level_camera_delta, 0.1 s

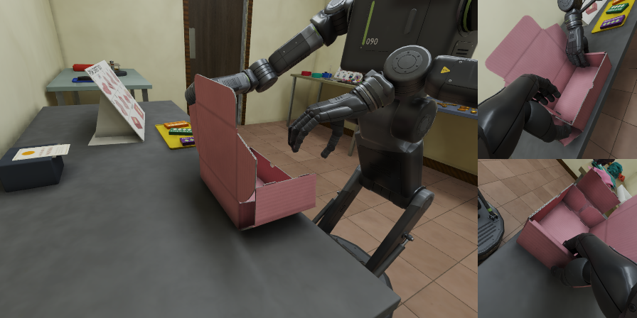R -37 330 654, 0 100 0, 58 0 -81, 5, tips 15 47 123, 21 68 125, 4 66 124, -13 64 121, -27 67 109. L 172 201 498, -18 98 3, 97 18 -16, 54, tips 15 -12 125, 21 -81 125, 4 -81 125, -12 -82 122, -27 -84 109. Base. Camera 1143, 2 43 90, 100 -5 0

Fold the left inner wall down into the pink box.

R500500500500500500495t500507497i500493498m500498500r500498499l500500500 L514501450504517509501t500500500i500500500m500500500r500500500l500500500 B500500500
